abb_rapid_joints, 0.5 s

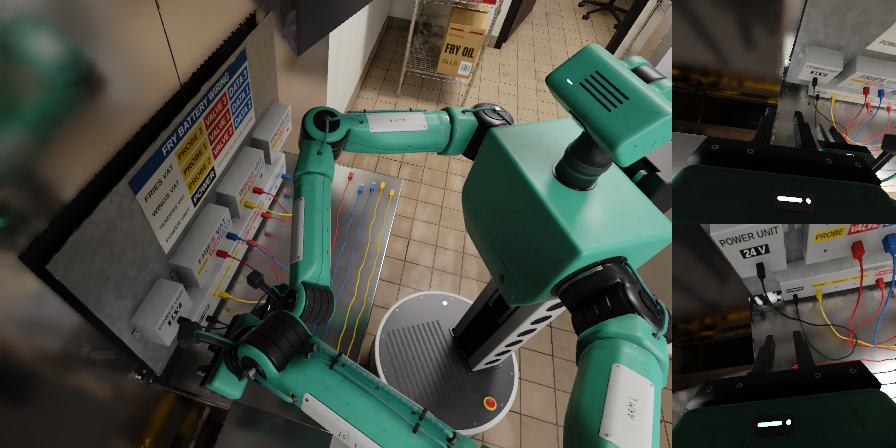R joints 96 5 -104 84 -118 90 -69, 687 19 243, 53 -31 -79, -50 -87 0, 28. L joints 114 35 -110 88 95 -50 24, 753 138 393, 52 -31 -79, -51 -86 0, 28. Torso joints 641. Base. Camera 637 381 1043, -19 -58 -79, -97 24 5
T_ROB_R: MoveAbsJ [96.2,5.1,-104.3,83.5,-118.5,89.7,-68.8], vmax, fine, tool0;
T_ROB_R: g_MoveTo 27.8;
T_ROB_L: MoveAbsJ [114.4,35.3,-110.1,88.3,95.4,-50.3,23.8], vmax, fine, tool0;
T_ROB_L: g_MoveTo 27.8;
Set_torso [641.2];
Set_base [0.0,0.0,0.0];

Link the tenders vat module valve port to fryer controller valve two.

T_ROB_R: MoveAbsJ [96.4,6.0,-104.1,84.6,-118.5,89.7,-68.5], vmax, fine, tool0;
T_ROB_L: MoveAbsJ [114.8,34.7,-110.2,88.6,95.0,-50.5,24.8], vmax, fine, tool0;
Set_base [-14.4,-32.3,-3.3];
